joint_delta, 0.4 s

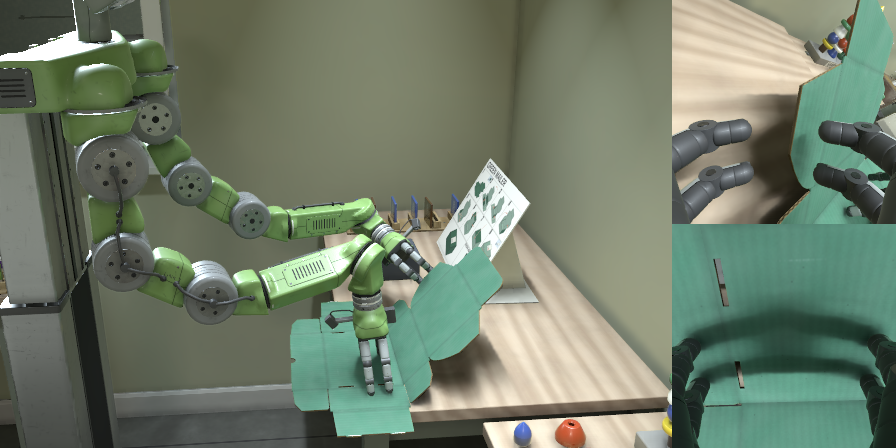R joints -16 -1 45 56 37 -116 -35, 538 -75 797, 10 0 -99, 1 100 0, 126, tips 19 -74 147, 18 75 146, -18 74 147, -18 -74 147. L joints 19 22 18 48 92 -87 71, 693 174 883, 54 -74 -39, -46 -65 60, 46, tips 18 32 131, 18 -31 130, -18 -31 131, -18 31 131. Torso joints 706. Base. Camera 373 -1387 1599, 6 94 -34, 100 -7 -2

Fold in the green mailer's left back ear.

R500496487503490520486492t500513503i500480506m500500500r500500500 L485387552602369505524499t500499499i500500500m500501500r500500500
